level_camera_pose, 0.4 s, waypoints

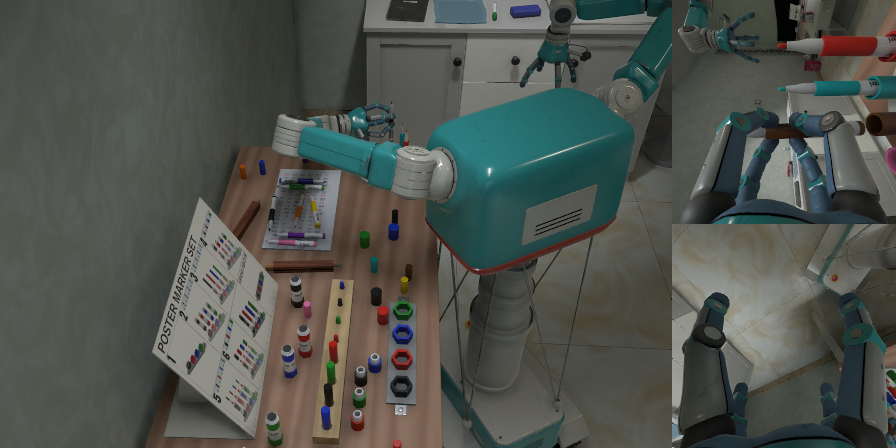R 555 1033 1673, 0 100 0, -99 0 -11, 126, tips 0 -73 123, 72 0 123, 0 72 123, -72 0 123. L 113 1115 1635, 96 7 29, 16 70 -70, 20, tips 0 16 122, 16 0 122, 0 -17 122, -17 0 122. Base. Camera 1259, -3 68 73, 100 4 0
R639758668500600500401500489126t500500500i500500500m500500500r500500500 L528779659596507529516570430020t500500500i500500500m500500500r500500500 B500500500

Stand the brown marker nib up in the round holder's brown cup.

L529781659595509528515569429005t500491495i486501493m502514493r514501493
